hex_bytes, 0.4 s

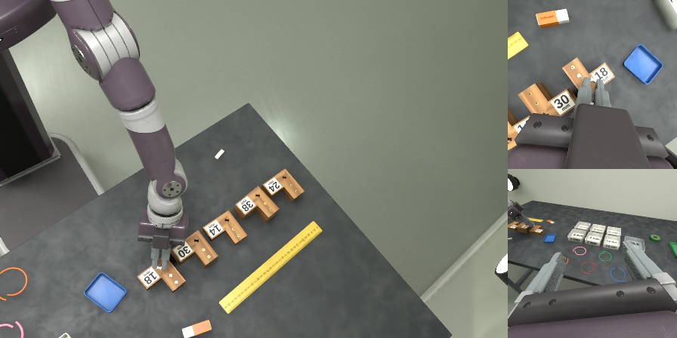R -590 875 215, 78 26 -57, -53 -22 -82, 94. L -26 1062 256, -3 86 -51, -100 0 6, 9. Camera 1131, 15 90 41, 99 -17 0

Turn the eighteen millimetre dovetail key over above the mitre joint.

8008008008008008000007D680382D7F48137FEFFE
